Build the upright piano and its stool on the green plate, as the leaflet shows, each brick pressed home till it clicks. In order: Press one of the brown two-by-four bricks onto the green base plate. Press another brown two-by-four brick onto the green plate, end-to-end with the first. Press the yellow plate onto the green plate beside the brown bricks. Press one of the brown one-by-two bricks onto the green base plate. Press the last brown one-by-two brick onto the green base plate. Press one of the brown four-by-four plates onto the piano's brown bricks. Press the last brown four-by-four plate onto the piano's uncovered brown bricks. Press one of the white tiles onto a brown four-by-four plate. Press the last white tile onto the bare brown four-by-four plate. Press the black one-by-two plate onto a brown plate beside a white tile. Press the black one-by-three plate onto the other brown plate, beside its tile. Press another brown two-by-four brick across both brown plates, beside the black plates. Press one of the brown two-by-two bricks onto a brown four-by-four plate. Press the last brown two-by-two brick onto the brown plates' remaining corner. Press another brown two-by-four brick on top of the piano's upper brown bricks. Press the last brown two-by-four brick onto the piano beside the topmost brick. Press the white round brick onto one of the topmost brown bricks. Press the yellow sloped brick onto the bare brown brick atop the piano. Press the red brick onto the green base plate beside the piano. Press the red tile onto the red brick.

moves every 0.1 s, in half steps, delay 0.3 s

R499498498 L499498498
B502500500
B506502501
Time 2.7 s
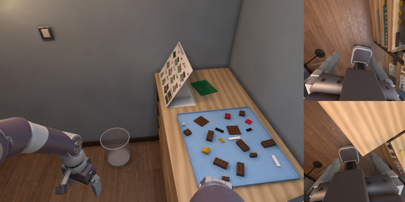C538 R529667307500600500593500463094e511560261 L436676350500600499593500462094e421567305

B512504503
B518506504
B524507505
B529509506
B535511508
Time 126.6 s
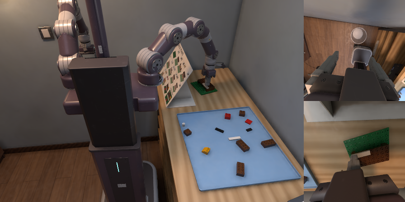C538 R586707553500600500479500598000e550598525 L387676581500600499600500502094e392568534

R506494446500538500500
R506494448498538499500
R505494452498536499500
R505496452499536502500
R504498453499536502500
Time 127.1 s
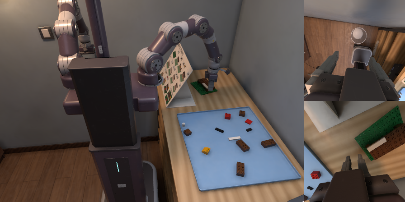C538 R588706538500600501515499599023e553592517 L387676581500600499600500502094e392568534

R504496455498536499500
R504496455498536499500
R505498458500536500500
R503498457500538500500
R503498457500538500500
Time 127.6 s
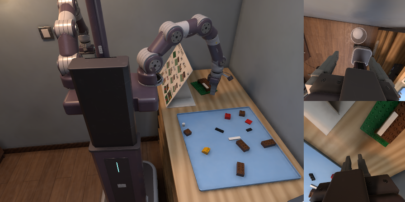C538 R590705526500600500548500588023e555590510 L387676581500600499600500502094e392568534

R504498460500536500500
R504498460498536499500
R504498460498536499500
R504498462500536500500
R501498463500536500500
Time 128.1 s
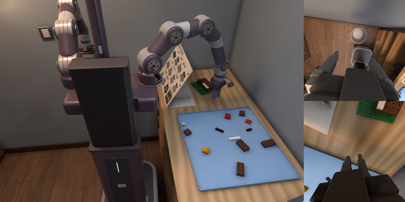C538 R592705515500600500575500566023e557589503 L387676581500600499600500502094e392568534

R502498461500536500500
R504498462500536500500
R504498462498538499500
R504500462498538499500
R504500462500536500500
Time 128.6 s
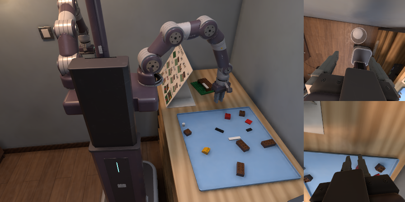C538 R593705505500600500593500536023e558588496 L387676581500600499600500502094e392568534

R504498462500536500500
R502498461500536500500
R502500461500536500500
R504500462500536500500
R504500462500536500500
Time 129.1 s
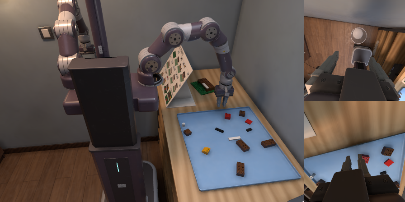C538 R595705495500600500600500501023e559588490 L387676581500600499600500502094e392568534

R504500460498538499500
R504498460498536499500
R504498460500536500500
R503500457500538500500
R504500455500536500500
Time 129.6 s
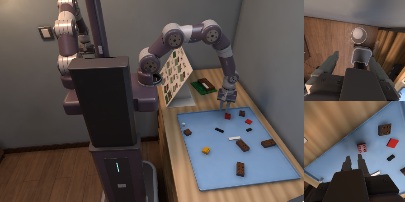C538 R596706484500600500594500466023e560589483 L387676581500600499600500502094e392568534

R505500456500536500500
R505502456500536500500
R504502455498536499500
R504500453498536499500
R505502452500538500500
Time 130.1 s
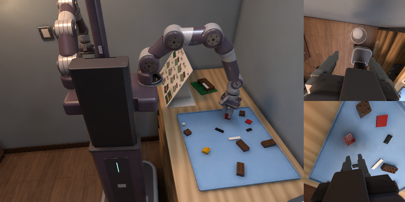C538 R598706473500600500576501435023e561590475 L387676581500600499600500502094e392568534

R505504450500538500500
R506504448500536500500
R506502448498534499500
R505504452498532499500
R504502470500520500500
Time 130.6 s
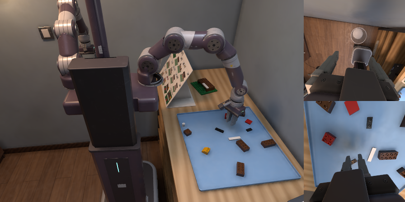C538 R600708459499600500549500413023e561592467 L387676581500600499600500502094e392568534

R499500489500508500500
hold
hold
hold
hold
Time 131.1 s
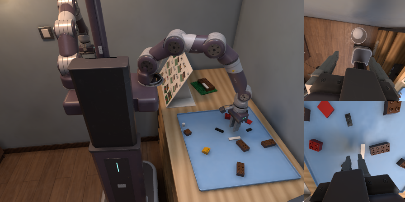C538 R601708451499600500531500405023e561595461 L387676581500600499600500503094e392568534

R503502482501510498500
R505504466501522498500
R502506468500522500500
R500508477500516500500
R500508484500510500500
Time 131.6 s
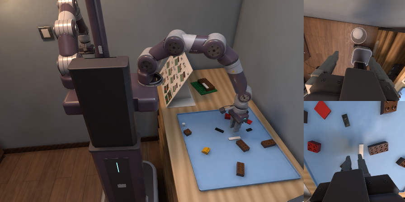C538 R602709449500600500526500403023e561595460 L387676581500600499600500502094e392568534

R498508491500506500500
R499504496
hold
hold
hold
